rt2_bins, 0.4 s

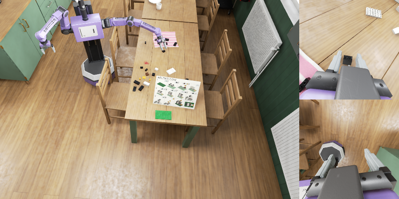R 399 -431 959, 0 0 -100, 0 -100 0, 94. L 482 833 801, 68 22 -70, 30 -95 0, 46. Base. Camera 2152 92 2431, -51 19 -84, 28 96 4

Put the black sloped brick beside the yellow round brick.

0 128 128 128 128 128 128 0 128 128 111 128 128 128 129 128 128 128
